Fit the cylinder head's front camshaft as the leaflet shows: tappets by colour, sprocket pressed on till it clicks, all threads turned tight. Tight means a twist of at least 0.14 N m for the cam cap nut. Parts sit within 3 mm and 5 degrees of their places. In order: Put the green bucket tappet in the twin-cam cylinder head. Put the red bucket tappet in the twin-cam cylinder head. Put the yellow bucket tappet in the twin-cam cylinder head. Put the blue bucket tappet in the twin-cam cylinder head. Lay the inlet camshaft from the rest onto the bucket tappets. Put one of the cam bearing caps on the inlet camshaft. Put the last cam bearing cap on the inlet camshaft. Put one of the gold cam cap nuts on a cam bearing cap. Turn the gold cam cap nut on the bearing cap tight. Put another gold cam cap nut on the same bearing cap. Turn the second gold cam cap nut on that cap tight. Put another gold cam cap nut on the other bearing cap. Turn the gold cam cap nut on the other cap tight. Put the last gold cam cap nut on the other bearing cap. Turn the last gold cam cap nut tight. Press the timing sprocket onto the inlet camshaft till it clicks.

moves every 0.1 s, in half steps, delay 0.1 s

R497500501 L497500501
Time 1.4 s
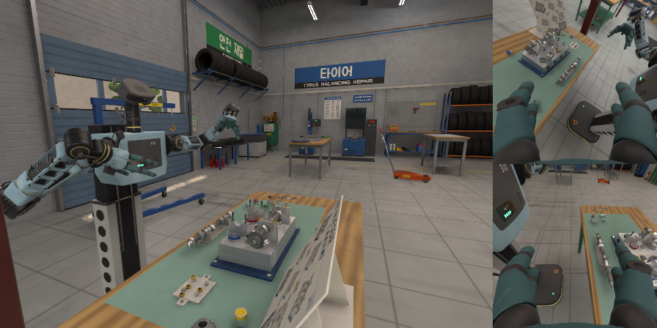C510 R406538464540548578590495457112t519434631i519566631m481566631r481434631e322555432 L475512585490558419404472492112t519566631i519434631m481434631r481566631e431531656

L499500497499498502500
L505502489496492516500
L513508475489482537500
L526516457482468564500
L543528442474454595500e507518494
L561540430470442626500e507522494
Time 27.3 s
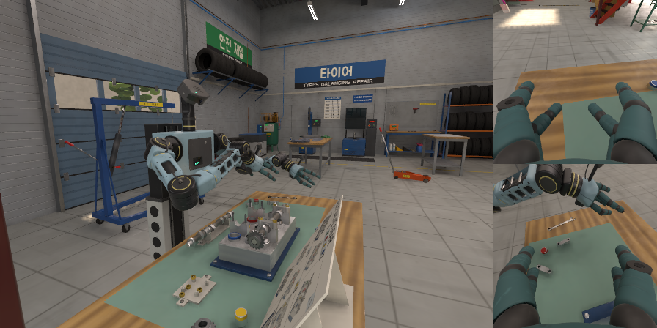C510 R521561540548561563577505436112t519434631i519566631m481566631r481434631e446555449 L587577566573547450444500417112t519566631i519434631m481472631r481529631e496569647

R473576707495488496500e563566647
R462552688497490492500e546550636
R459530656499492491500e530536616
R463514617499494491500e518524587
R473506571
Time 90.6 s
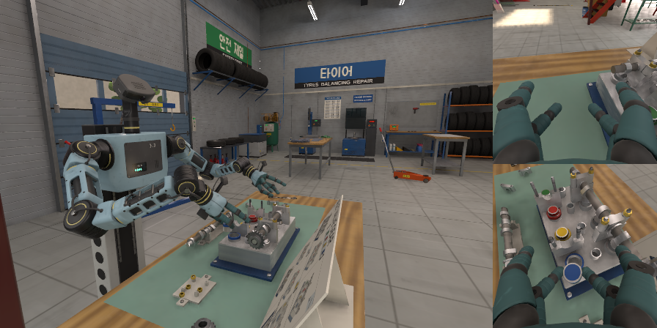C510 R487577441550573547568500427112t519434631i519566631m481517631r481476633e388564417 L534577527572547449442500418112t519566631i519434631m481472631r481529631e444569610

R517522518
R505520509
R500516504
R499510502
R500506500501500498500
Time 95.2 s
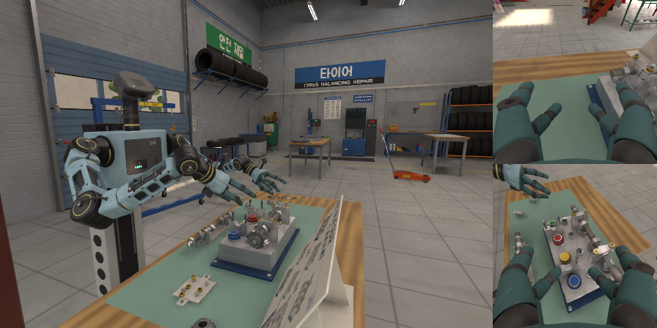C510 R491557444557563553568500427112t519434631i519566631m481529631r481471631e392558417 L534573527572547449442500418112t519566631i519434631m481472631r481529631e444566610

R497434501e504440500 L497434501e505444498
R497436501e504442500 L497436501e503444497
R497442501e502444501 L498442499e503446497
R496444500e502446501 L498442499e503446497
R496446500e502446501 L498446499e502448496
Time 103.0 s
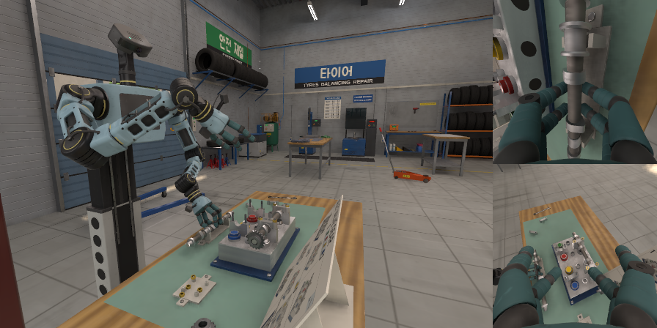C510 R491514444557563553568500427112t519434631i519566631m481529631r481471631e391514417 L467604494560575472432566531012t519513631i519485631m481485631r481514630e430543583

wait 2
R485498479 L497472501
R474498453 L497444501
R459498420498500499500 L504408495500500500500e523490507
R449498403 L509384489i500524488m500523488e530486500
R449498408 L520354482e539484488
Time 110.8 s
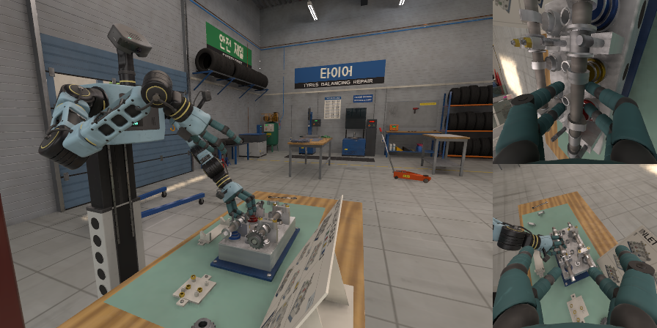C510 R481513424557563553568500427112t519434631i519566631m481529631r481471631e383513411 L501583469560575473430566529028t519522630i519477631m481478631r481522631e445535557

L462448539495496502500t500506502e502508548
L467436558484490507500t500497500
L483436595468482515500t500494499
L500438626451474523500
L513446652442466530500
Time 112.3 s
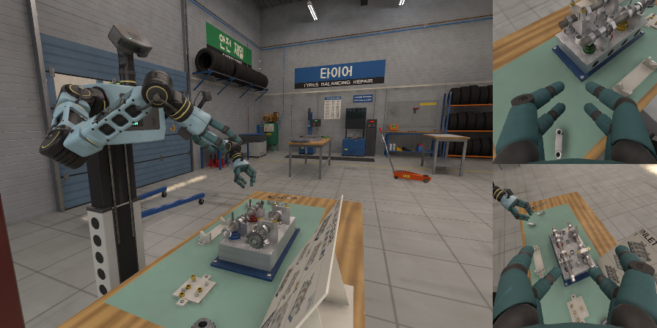C510 R481513424557563553568500427112t519434631i519566631m481529631r481471631e383513411 L502573545534571438411504454029t519523631i519477631m481477631r481522631e429513627

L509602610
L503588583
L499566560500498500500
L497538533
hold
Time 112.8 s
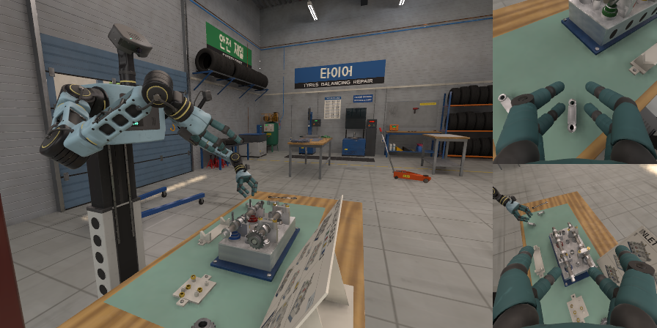C510 R481513425557563553568500427112t519434631i519566631m481529631r481471631e383513411 L505591564534570437412499452029t519523631i519477631m481477631r481522631e422519625

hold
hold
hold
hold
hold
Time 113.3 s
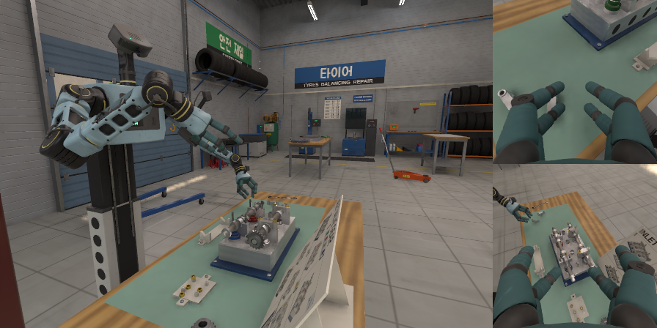C510 R481513424557563553568500427112t519434631i519566631m481529631r481471631e383513411 L504592565534570437412499452029t519523631i519477631m481477631r481522631e421520625

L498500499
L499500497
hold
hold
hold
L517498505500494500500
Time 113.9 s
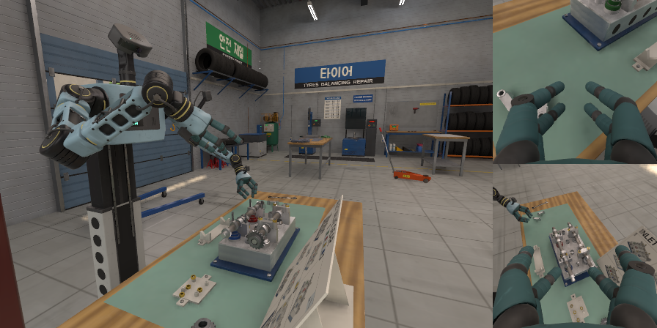C510 R481513424557563553568500427112t519434631i519566631m481529631r481471631e383513411 L505593565534570437412499452029t519523631i519477631m481477631r481522631e422520625

L539496512500488500500
L563496520503482499500
L577496523503478499500
L573496523503478499500
L558496517501482498500
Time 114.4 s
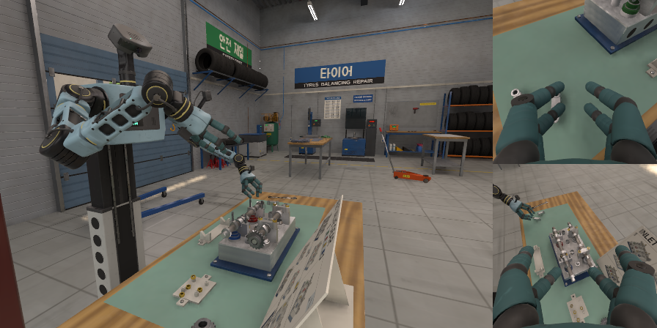C510 R481513424557563553568500427112t519434631i519566631m481529631r481471631e383513411 L513592567539571441417499445029t519523631i519477631m481477631r481522631e426521622

L532496511501488498500
hold
hold
hold
hold
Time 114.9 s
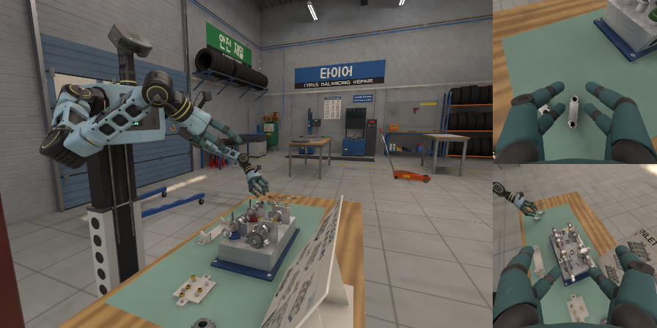C510 R481513425557563553568500427112t519434631i519566631m481529631r481471631e383513411 L521592570544570444422500438029t519523631i519477631m481477631r481522631e429522620

L499522502500506500500
L499542502500510500500
L499556502499512502500
L499554502500510500500
L497546501500506500500
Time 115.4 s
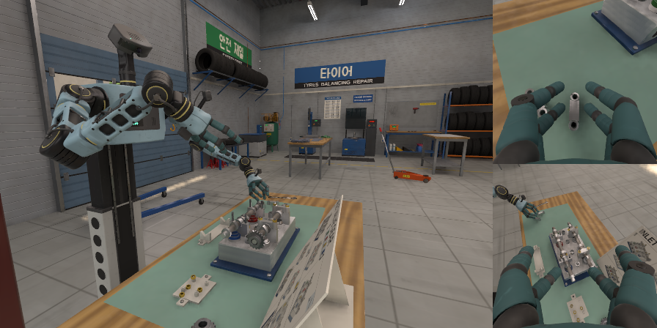C510 R481513424557563553568500427112t519434631i519566631m481529631r481471631e383513411 L521599570541571442419500442029t519523631i519477631m481477631r481522631e430526616

L497538501
L496526500
hold
hold
hold
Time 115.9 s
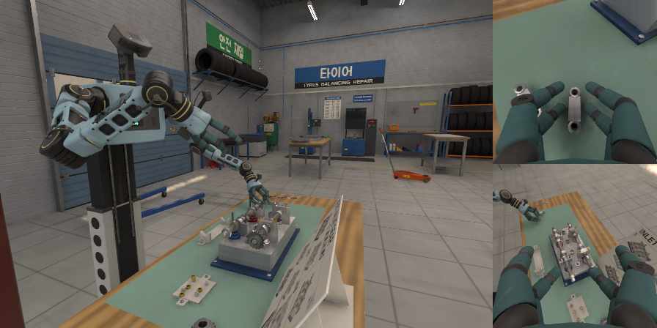C510 R481513424557563553568500427112t519434631i519566631m481529631r481471631e383513411 L521605570540571441417500444029t519523631i519477631m481477631r481522631e432530610

L498498499
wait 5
Lt500519500i500481500m500513500r500487500
Lt500535500i500474501
Lt500532501i500477501
Lt500523500i500485500m500509499r500492499
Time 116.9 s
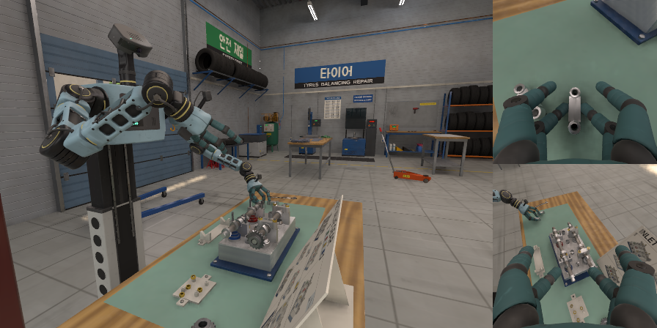C510 R481513424557563553568500427112t519434631i519566631m481529631r481471631e383513411 L521605570540571442418500443068t519545632i519461632m481485632r481515632e432530610

Lt500515498i500489500m500514497r500488497
Li500491500m500516496r500486496
Lt500506499i500492500
Li500492500
Li500492499
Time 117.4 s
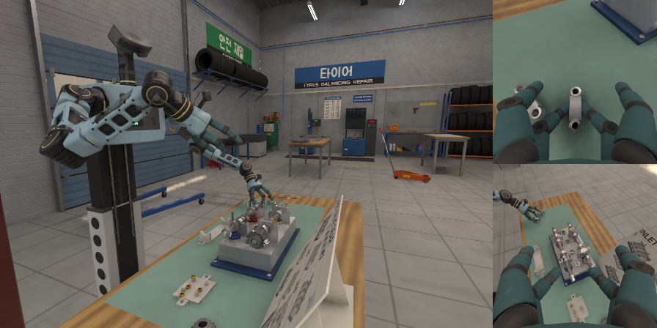C510 R481513424557563553568500427112t519434631i519566631m481529631r481471631e383513411 L521605570540571442418500443104t519566631i519446632m481486633r481515633e432530610

Li500492499r500485495
hold
hold
R488498478 L497476501
R474498453 L499450497
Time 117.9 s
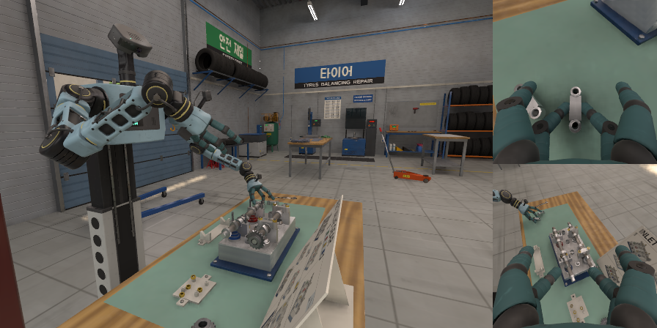C510 R481513424557563553568500427112t519434631i519566631m481529631r481471631e383513411 L521605570540571442418500443112t519566631i519437632m481486634r481515633e432530610

R458498418 L497418486500498500500
R448498401 L491400464500496500500e498444558
R450500406 L484388435500490500500e502434559
R461500426 L477386408500486500500e510434549
R477500456 L474388390498482499500e514454529
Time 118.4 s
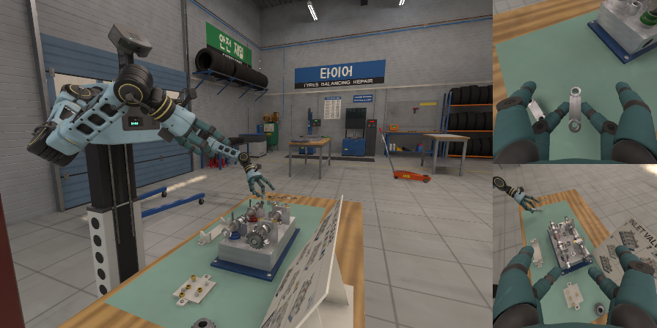C510 R473513408557563553568500427112t519434631i519566631m481529631r481471631e378510407 L520588564542571444420500440112t519566631i519437631m481486634r481515633e431521620

R488498478 L473392381497482501500e513484505
L470402373497480501500e507524479
L470412369498480499500
L468428362498478499500
R497500501 L469442355499478497500
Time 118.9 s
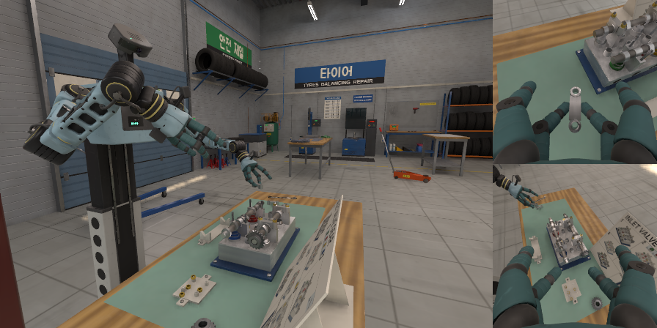C510 R471513404557563553568500427112t519434631i519566631m481529631r481471631e377509406 L515568539549572450428500430112t519566631i519437631m481486634r481515633e432519621

L469460349498478499500
L469474344498480499500
L465486343498480499500
L463492342498482499500e514550350
L463496342499482497500e510536349
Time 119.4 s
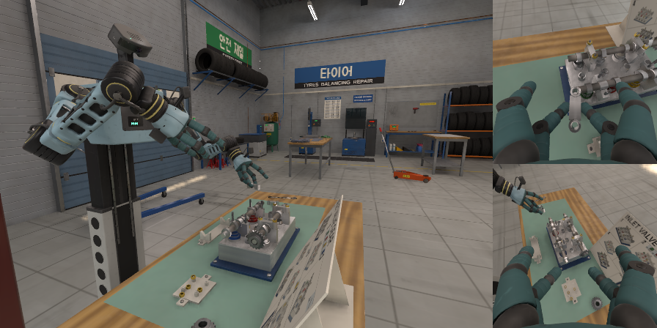C510 R471513404557563553568500427112t519434631i519566631m481529631r481471631e377509406 L509562508556571457440500420112t519566631i519437631m481486634r481515633e435536597

L463496344499482497500e509520346
L463498344500480500500e504508344
L464498347500480500500e499494344
L466500352500482500500e497480350
L468500363498484499500e494470363
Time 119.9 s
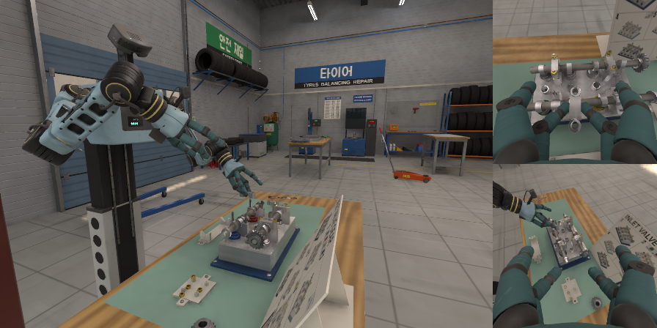C510 R471513404557563553568500427112t519434631i519566631m481529631r481471631e377509406 L502561475561571466452500413112t519566631i519437631m481486634r481515633e437541565

L473498392498488499500e495468392
L480500423498492499500
L487502458500496500500
L493502484
hold
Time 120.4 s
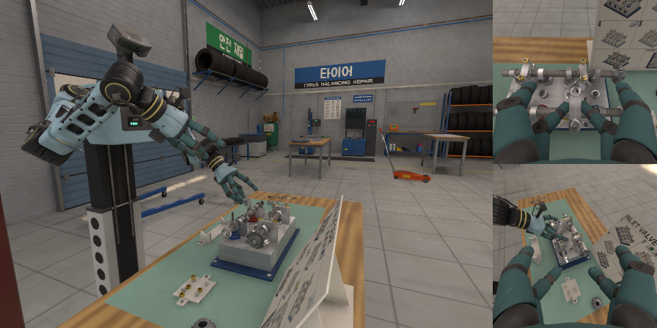C510 R471513404557563553568500427112t519434631i519566631m481529631r481471631e377509406 L498561456564571471458500409112t519566631i519437631m481486634r481515633e436536544

hold
hold
hold
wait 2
R500498504 L501500507
hold
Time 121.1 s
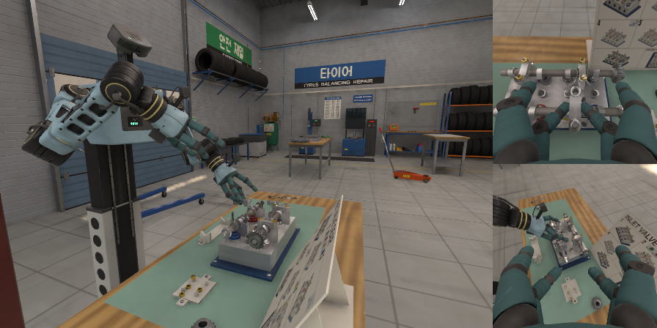C510 R471513404557563553568500427112t519434631i519566631m481529631r481471631e377509406 L498561456564571470458500409112t519566631i519437631m481486634r481515633e435535543

hold
hold
hold
L488508487500498500500
L480516475503496499500
L479524472
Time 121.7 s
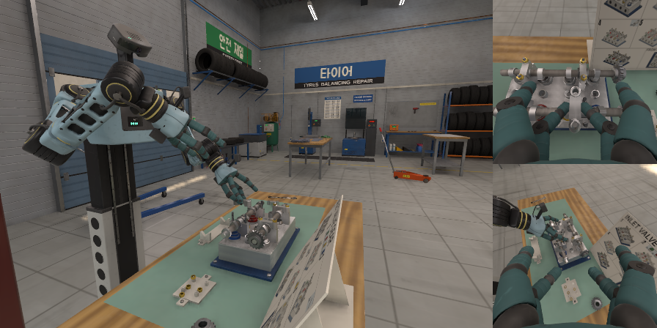C510 R472513404557563553568500427112t519434631i519566631m481529631r481471631e377509406 L498562456564571471458500409112t519566631i519437631m481486634r481515633e435535543

L483526482
L492520494
R498498504
L498502504
hold
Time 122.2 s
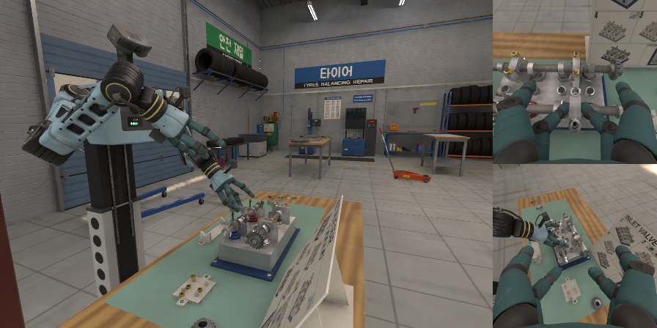C510 R471513404557563553568500427112t519434631i519566631m481529631r481471631e377509406 L495566452565571473460501408112t519566631i519437631m481486634r481515633e433534539

hold
hold
hold
hold
L499496502
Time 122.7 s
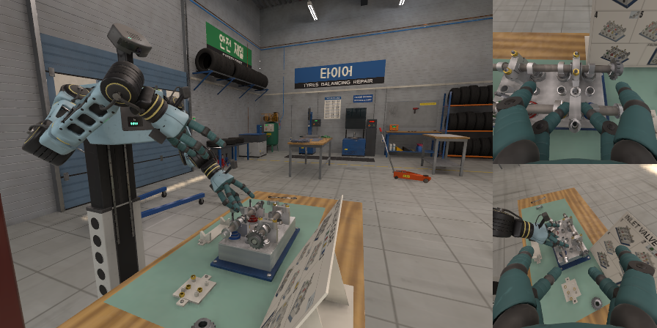C510 R471513404557563553568500427112t519434631i519566631m481529631r481471631e377509406 L495567452565571472460501408112t519566631i519437631m481486634r481515633e433534539

hold
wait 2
L498500504
L498504504
L498508504
L498510504
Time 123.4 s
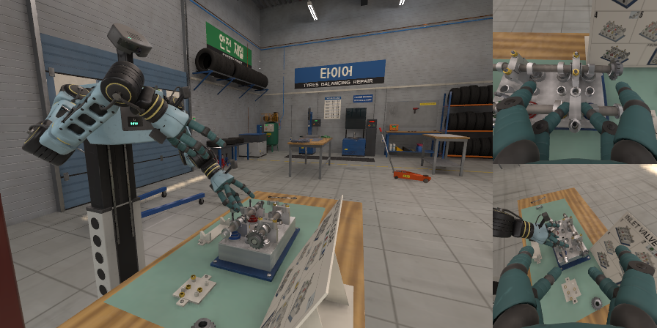C510 R471513404557563553568500427112t519434631i519566631m481529631r481471631e377509406 L495567452565571472460501408112t519566631i519437631m481486634r481515633e433534539

L498512504
L498512504
L498512504
L498512504
L498512504
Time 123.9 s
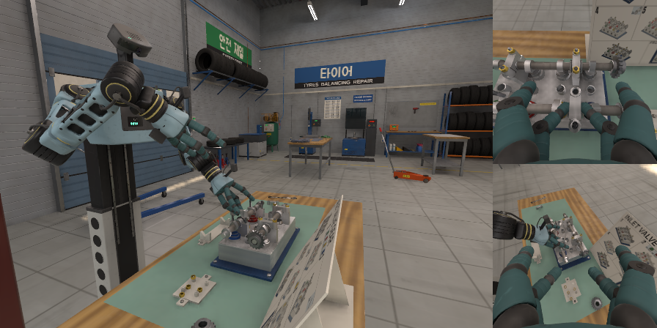C510 R471513404557563553568500427112t519434631i519566631m481529631r481471631e377509406 L495570452565571472460501408112t519566631i519437631m481486634r481515633e433535539

L498512504
L498512504
L499512502
L498512504
hold
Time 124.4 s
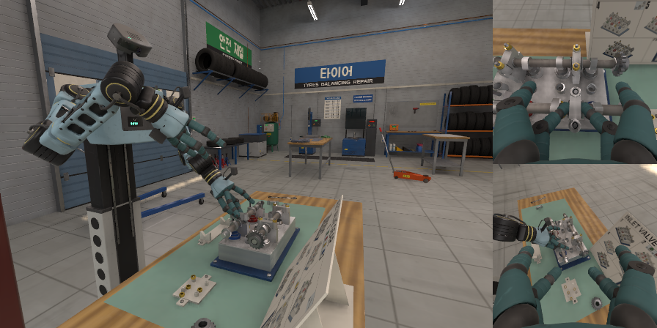C510 R471513404557563553568500427112t519434631i519566631m481529631r481471631e377509406 L495572452565571472460501408112t519566631i519437631m481486634r481515633e433535539

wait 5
L498500504
hold
hold
Li500497500m500488500r500510500
Lm500486500r500515500
Lm500487499r500514499
L499500502m500492500r500515499
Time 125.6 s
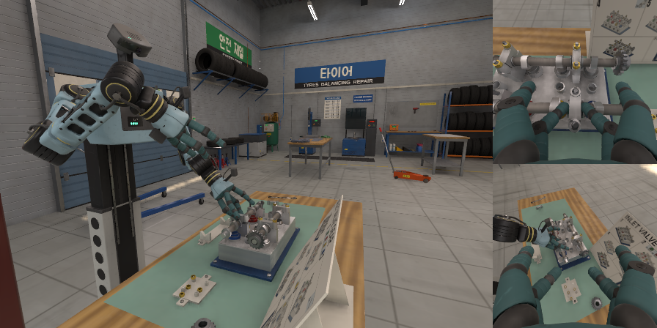C510 R471513404557563553568500427112t519434631i519566631m481529631r481471631e377509406 L495573452565571472460501408112t519566631i519435631m481480634r481520633e432535539

Lm500500499r500501499
Lm500504499r500495499
Lm500507498r500492499
Lm500504499r500493499
Lm500501499
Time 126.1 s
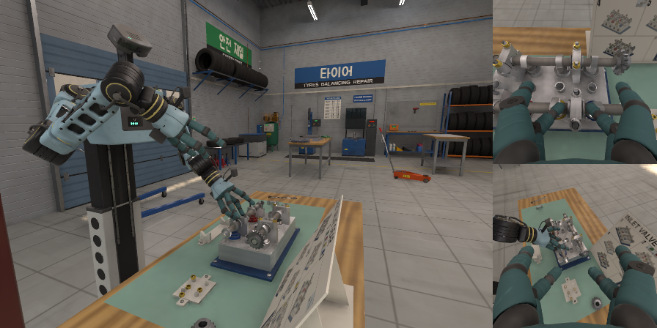C510 R471513404557563553568500427112t519434631i519566631m481529631r481471631e377509406 L495574452565571472460501408112t519566631i519434631m481477633r481524632e432535539

hold
hold
L498474504
L501452509e511496505
L511440537500498500500e515506526
L523446575500496500500e517518553
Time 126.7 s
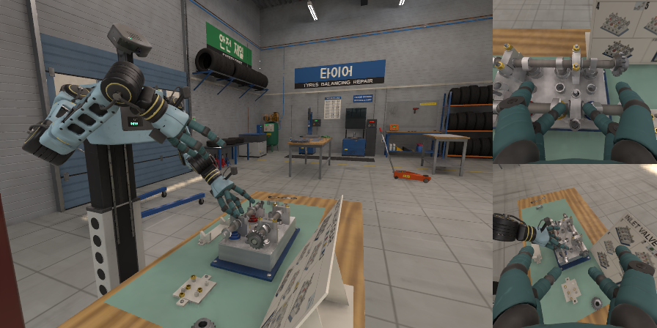C510 R471513404557563553568500427112t519434631i519566631m481529631r481471631e377509406 L495571452565571472460501408112t519566631i519434631m481478632r481520631e433535540

L536464612e514530581
L545480637500494500500e510532601
L551492651500494500500e508528612
L551498655500494500500e507520615
L553500656500494500500e502514616
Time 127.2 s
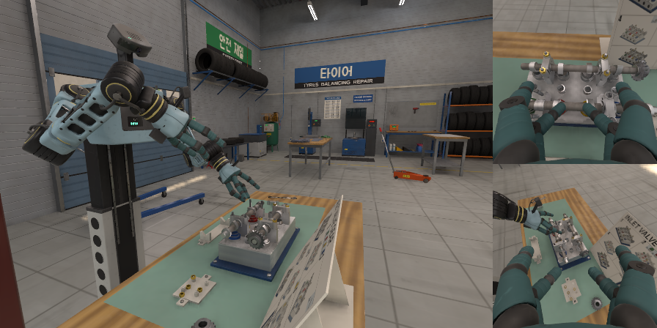C510 R472513404557563553568500427112t519434631i519566631m481529631r481471631e377509406 L502563472565571474462501407112t519566631i519434631m481478632r481520631e435540556

L551500655501494498500e500506615
L553500656501492498500e499498612
L553500656e497490611
L553500656500494500500e494484608
L551500655500494500500e492478605
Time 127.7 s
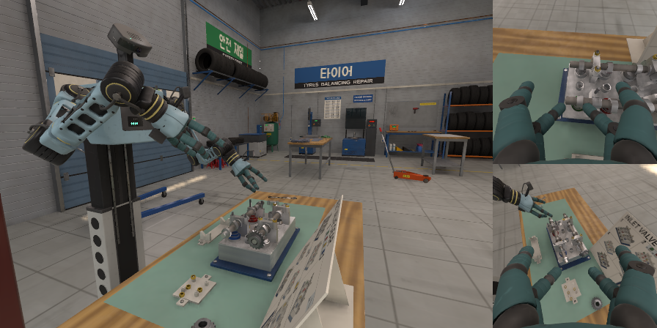C510 R471513404557563553568500427112t519434631i519566631m481529631r481471631e377509406 L513564504566571476466500406112t519566631i519434631m481478632r481520631e435541580

L549506654500492500500e489472599
L550514652e487466594
L549526650500494500500e487464585
L548536647500494500500e486464576
L547550643501492498500e485468563
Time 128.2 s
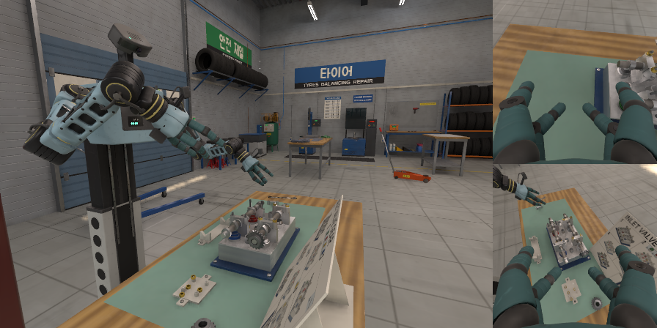C510 R472513404557563553568500427112t519434631i519566631m481529631r481471631e377509406 L523566535567571478469500405112t519566631i519434631m481478632r481520631e432536601

L544562639e488470551
L542574634501492498500e493476538
L540582629
L537584619500494500500
L534580607500494500500
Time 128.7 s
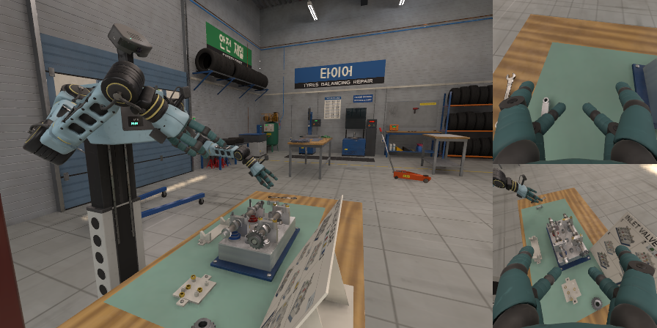C510 R472513404557563553568500427112t519434631i519566631m481529631r481471631e377509406 L533579563568571481473500404112t519566631i519434631m481478632r481520631e430529612

L527564587
L518546561
L509526536
hold
hold
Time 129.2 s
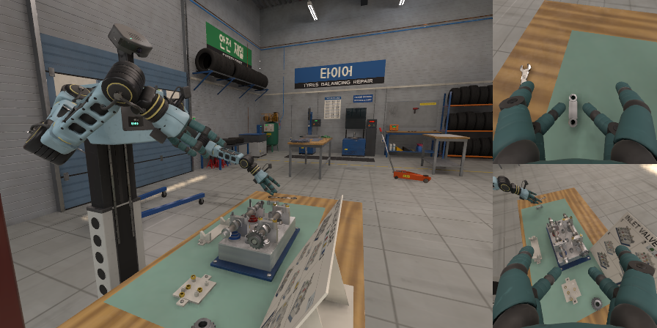C510 R472513404557563553568500427112t519434631i519566631m481529631r481471631e377509406 L539592580568571482476499403112t519566631i519434631m481478632r481520631e432528613

L497500501
L497500501500498500500
hold
hold
L498498499
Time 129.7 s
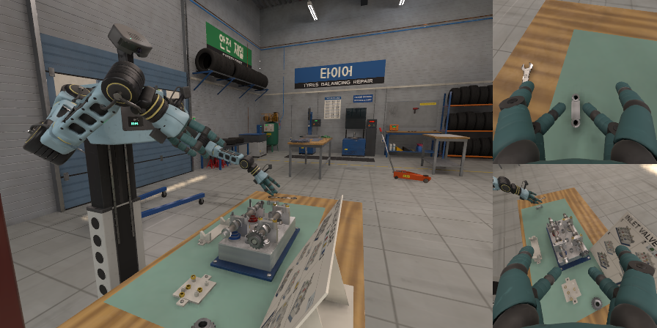C510 R472513404557563553568500427112t519434631i519566631m481529631r481471631e377509406 L539593580569571483476499403112t519566631i519434631m481478632r481520631e432528613

hold
L499508497
L500530496
L500546496
L500552496503500499500
L499548497
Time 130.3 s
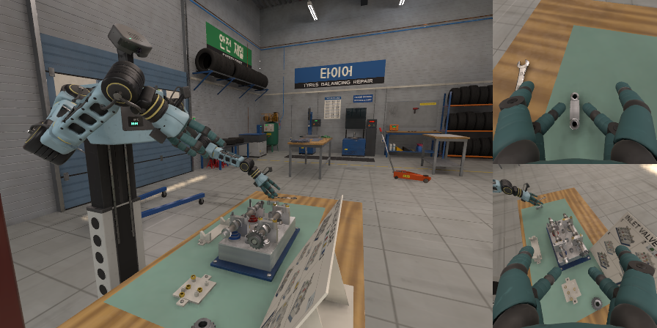C510 R472513404557563553568500427112t519434631i519566631m481529631r481471631e377509406 L539597580569571483477499403112t519566631i519434631m481478632r481520631e433529611

L498542499
L497530501
L497518501
hold
hold
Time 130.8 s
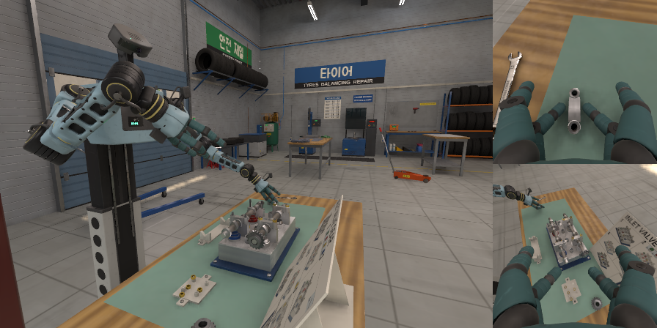C510 R472513404557563553568500427112t519434631i519566631m481529631r481471631e377509406 L539605580569570484476501403112t519566631i519434631m481478632r481520631e434532606

hold
hold
hold
L498498499
L497498497
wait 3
L497498501
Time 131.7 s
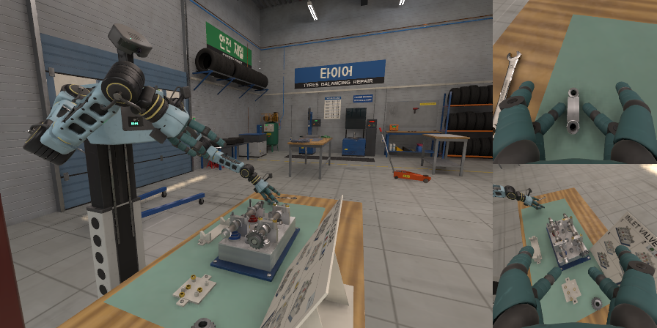C510 R472513404557563553568500427112t519434631i519566631m481529631r481471631e377509406 L539605579569571484477501403112t519566631i519434631m481478632r481520631e434532606

hold
hold
Lm500512500r500489500
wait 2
Lm500512498r500492499
Lm500516496r500488497
Lr500484495
hold
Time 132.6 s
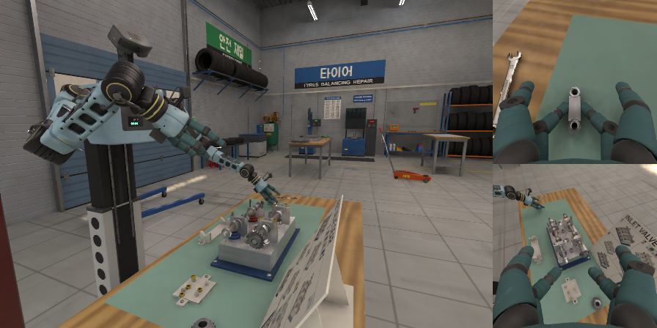C510 R472513404557563553568500427112t519434631i519566631m481529631r481471631e377509406 L539605579569571484477501403112t519566631i519434631m481485633r481515633e434532606

Lm500514495r500483494
Lr500484494
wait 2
L498474499
L498446495e493484527
L491420470498502499500e488486530
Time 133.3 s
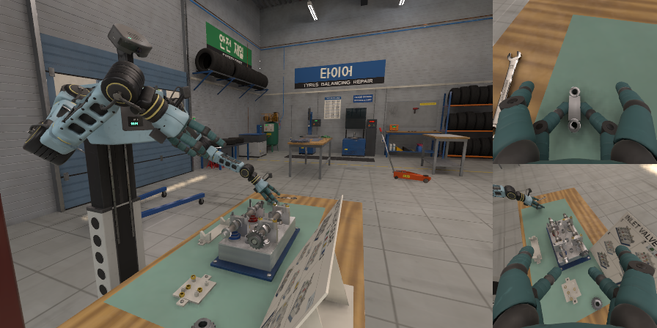C510 R472513404557563553568500427112t519434631i519566631m481529631r481471631e377509406 L539604579569571484477501403112t519566631i519434631m481485634r481514633e434532606

L480414438498504499500e483494519
L468420398500508500500e482510497
L461428369500508500500e487524475
L455436352500510500500e493532458
L454440345498510499500e498534447
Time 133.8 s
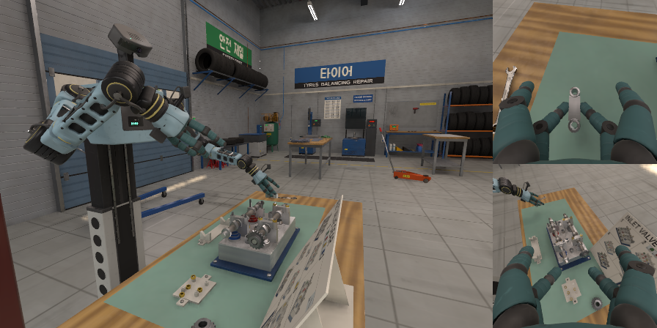C510 R472513404557563553568500427112t519434631i519566631m481529631r481471631e377509406 L535589566568571482474501404112t519566631i519434631m481485634r481514633e431532609

L454442345498510499500e505532440
L454440345498510499500e511530431
L453442347500510500500e516528424
L454440345500510500500e520524415
L454442345500510500500e523520408
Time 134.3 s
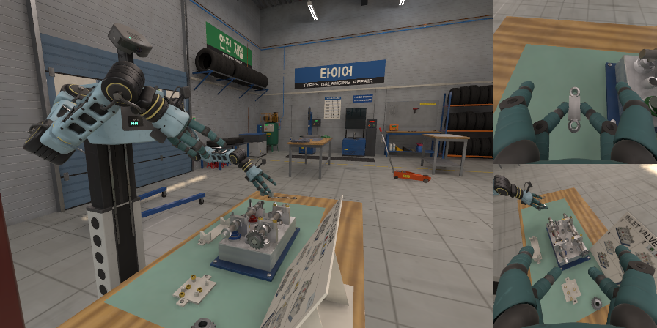C510 R472513404557563553568500427112t519434631i519566631m481529631r481471631e377509406 L526577534567571477467501405112t519566631i519434631m481485634r481514633e431539597

L454440345498510499500e522514403
L455444352498510499500e523510401
L457446363498510499500e522502405
L463456390500508500500
L473466420500506500500
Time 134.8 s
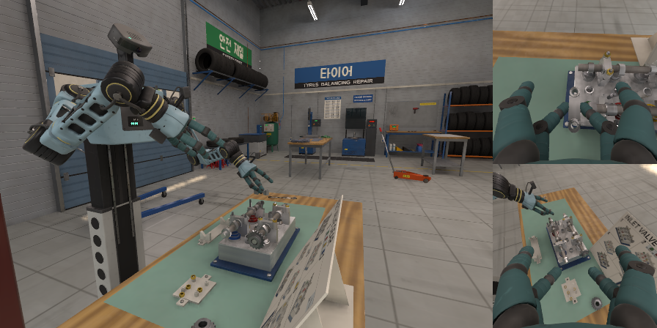C510 R472513404557563553568500427112t519434631i519566631m481529631r481471631e377509406 L517565502566571473461501408112t519566631i519434631m481485634r481514633e435542577

L484480455
L491490479497504501500
L497496497
hold
hold
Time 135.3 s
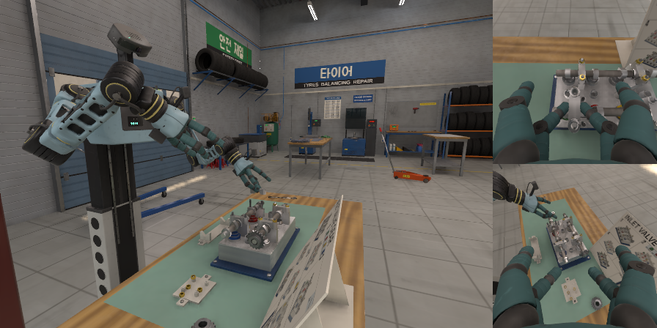C510 R471513404557563553568500427112t519434631i519566631m481529631r481471631e377509406 L514561491564571471458500409112t519566631i519434631m481485634r481514633e437541569

L498500504500500500500
hold
L497500501
L490508487503498499500
L484516476
L482524475503498499500
